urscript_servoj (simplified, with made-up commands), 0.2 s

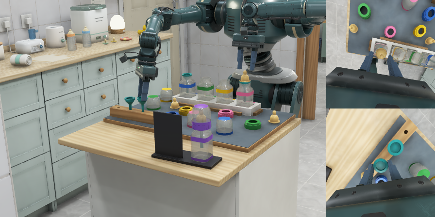R joints 92 11 -105 43 -87 78 -110, 654 -159 914, 14 -10 -99, -62 -79 -1, 40. L joints 105 43 -95 126 -88 86 -98, 379 129 998, 16 -1 -99, -1 -100 1, 40. Torso joints 377. Base. Camera 2009 924 1401, -77 -56 -30, -58 81 -4
right: servoj([1.6087, 0.1955, -1.8360, 0.7442, -1.5160, 1.3581, -1.9197])
right: rq_move(163)
left: servoj([1.8284, 0.7472, -1.6652, 2.1907, -1.5314, 1.4970, -1.7128])
left: rq_move(162)
set_torso([0.377])
set_base([0.000, 0.000, 0.0000])

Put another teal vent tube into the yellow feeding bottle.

right: servoj([1.6838, 0.2127, -1.8131, 0.7818, -1.4959, 1.4273, -1.9471])
right: rq_move(171)
left: servoj([1.8413, 0.8279, -1.6515, 2.1301, -1.4710, 1.5352, -1.8545])
left: rq_move(160)
